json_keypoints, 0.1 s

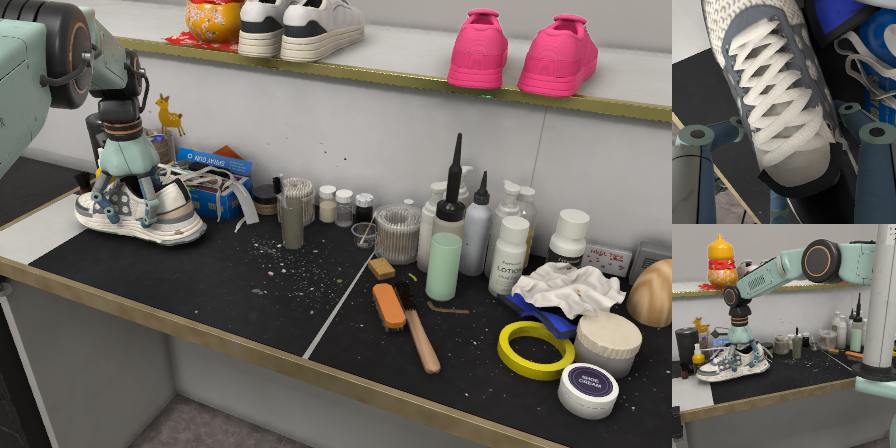R 127 690 51, 0 0 -100, 100 -5 0, 76, tips 0 -42 146, 56 28 147, -33 9 144. Camera 164 -267 548, 29 82 -50, 95 -33 1
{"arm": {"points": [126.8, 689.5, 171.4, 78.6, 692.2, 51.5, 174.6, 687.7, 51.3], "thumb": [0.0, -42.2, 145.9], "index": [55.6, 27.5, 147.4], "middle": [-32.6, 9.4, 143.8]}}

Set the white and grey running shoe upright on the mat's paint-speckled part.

{"arm": {"points": [141.5, 661.1, 186.4, 100.6, 663.6, 66.5, 181.8, 659.9, 66.3], "thumb": [0.0, -31.1, 143.5], "index": [19.7, 11.8, 142.6], "middle": [-7.2, 4.8, 134.3]}}
